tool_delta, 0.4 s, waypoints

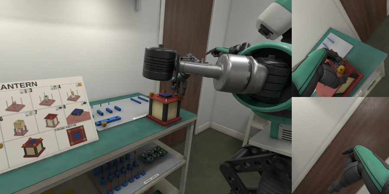R 480 87 1231, -40 76 51, -47 -65 60, 72, tips 16 -12 123, 15 106 123, 6 44 74, -10 40 66, -21 39 59. L 198 261 888, 2 100 -1, 37 -1 -93, 29, tips 15 -25 124, 24 -69 125, 6 -69 125, -10 -39 64, -22 -39 57. Base. Camera 416, 1 30 95, 100 -4 0

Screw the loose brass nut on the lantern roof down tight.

R499500500500500500499t500500500m500500500l500500500 L501499499501499399490t500495500i499506500m500505500r500499503l501500503 B500500500
